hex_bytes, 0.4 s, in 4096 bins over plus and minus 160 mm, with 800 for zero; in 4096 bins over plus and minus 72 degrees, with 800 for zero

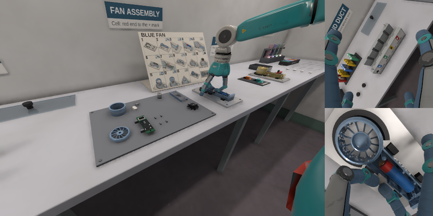R 238 218 510, 0 100 1, 51 1 -86, 4, tips 0 -9 110, 79 0 120, 0 8 111, -79 0 120. L -411 -123 -168, -14 62 77, 98 -1 19, 126, tips 0 73 123, 73 0 123, 0 -73 123, -73 0 123. Base. Head -38 32. Camera 246, 0 52 85, 100 0 0

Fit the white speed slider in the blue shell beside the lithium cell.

80180681C800800807FFF800800800800800800800800800800800800800800800800800800000800800800800800800800800800800800800800800800800800
